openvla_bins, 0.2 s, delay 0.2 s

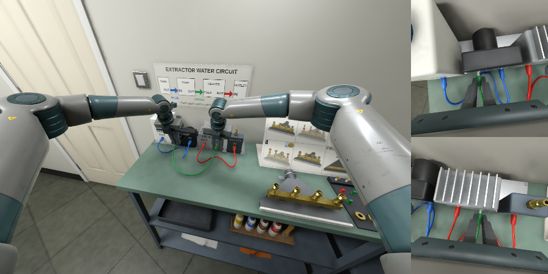R 56 53 736, 1 62 79, 98 16 -13, 14. L -161 29 772, 11 63 77, 98 8 -20, 13. Camera 523, 0 -82 -57

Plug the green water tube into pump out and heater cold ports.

129 125 132 128 128 128 0 129 125 132 128 128 128 0
